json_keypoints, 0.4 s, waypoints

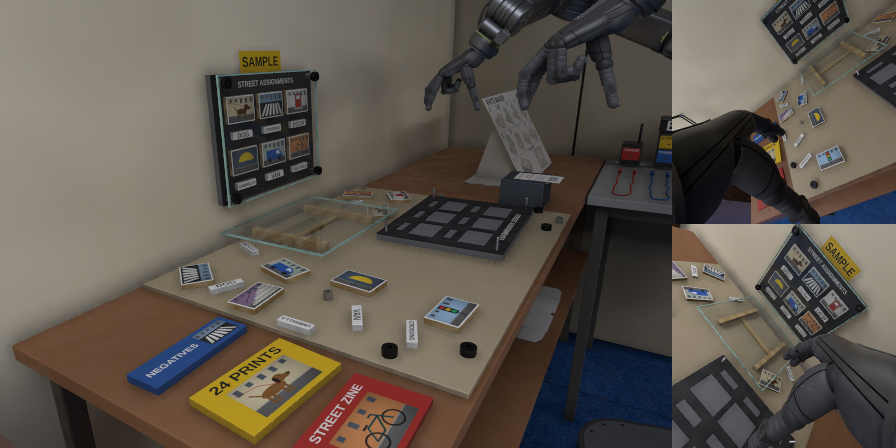R 576 -28 291, 0 0 -100, 100 0 0, 81, tips 13 -11 103, 20 89 104, 5 90 105, -8 33 56, -18 32 51. L 401 362 336, -1 -1 -100, -100 6 1, 81, tips 13 11 103, 20 -89 104, 5 -90 105, -9 -34 56, -18 -32 51. Base. Camera 479 1045 394, 30 -90 -32, -95 -31 -2
{"right": {"points": [575.9, -27.5, 411.2, 525.3, -27.6, 291.3, 625.9, -27.7, 291.1], "thumb": [12.7, -10.6, 103.2], "index": [19.7, 88.9, 104.3], "middle": [5.4, 89.6, 105.3], "ring": [-8.5, 33.5, 56.0], "little": [-17.8, 32.3, 50.6]}, "left": {"points": [402.2, 363.0, 456.0, 350.4, 364.4, 336.6, 450.8, 358.6, 335.3], "thumb": [12.7, 10.6, 103.2], "index": [19.7, -89.0, 104.3], "middle": [5.3, -89.5, 105.2], "ring": [-8.7, -33.9, 55.7], "little": [-17.6, -32.2, 50.6]}, "base": [0.0, 0.0, 0.000]}

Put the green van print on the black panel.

{"right": {"points": [576.1, -27.0, 411.1, 525.6, -27.1, 291.2, 626.2, -27.3, 291.0], "thumb": [12.5, -10.3, 103.3], "index": [19.8, 89.0, 104.3], "middle": [5.5, 89.6, 105.3], "ring": [-8.6, 33.6, 55.8], "little": [-17.4, 32.4, 50.9]}, "left": {"points": [415.0, 299.8, 378.0, 368.5, 325.0, 259.1, 449.8, 265.8, 257.3], "thumb": [12.6, 10.4, 103.3], "index": [19.7, -89.1, 104.2], "middle": [5.4, -89.6, 105.2], "ring": [-8.8, -34.1, 55.7], "little": [-17.3, -32.4, 50.2]}}
